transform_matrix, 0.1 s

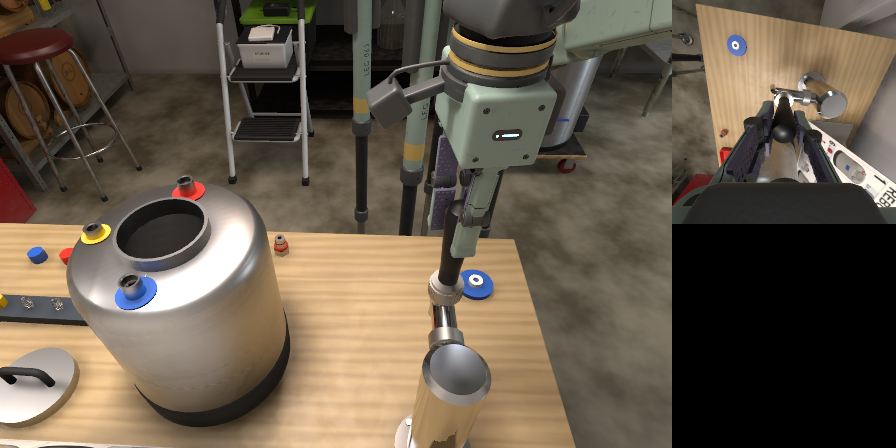R 542 -422 280, 0 0 -100, 91 -41 0, 25. Base. Camera 744 -640 553, -66 31 -69, 46 89 -4
matrix: 0.412 0.911 -0.001 0.542 0.911 -0.412 -0.004 -0.422 -0.004 0.000 -1.000 0.280; gripper: 0.025
base: 0.000 0.000 0.000

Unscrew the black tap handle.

matrix: -0.047 0.999 0.001 0.541 0.999 0.047 -0.004 -0.422 -0.004 0.000 -1.000 0.280; gripper: 0.018
